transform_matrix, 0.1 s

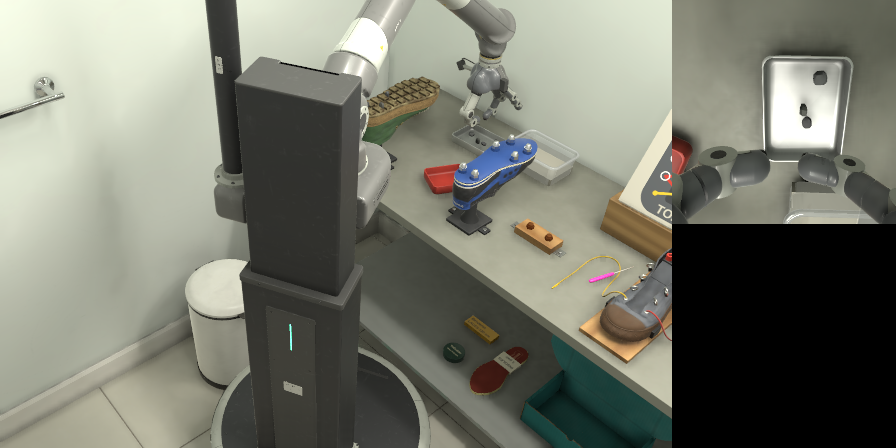R 700 -194 100, 1 -1 -100, 88 -47 1, 20, tips 0 -23 158, 30 124 157, 0 21 161, -30 124 157. Base. Camera -1080 -454 1176, 72 28 -64, 37 -93 1
matrix: 0.473 0.881 0.009 0.700 0.881 -0.473 -0.008 -0.194 -0.003 0.011 -1.000 0.100; gripper: 0.020; thumb: 0.000 -0.023 0.158; index: 0.030 0.124 0.157; middle: 0.000 0.021 0.161; ring: -0.030 0.124 0.157
base: 0.000 0.000 0.000

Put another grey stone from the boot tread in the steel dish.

matrix: 0.474 0.880 0.001 0.676 0.880 -0.474 -0.008 -0.158 -0.006 0.005 -1.000 0.143; ring: -0.030 0.124 0.158
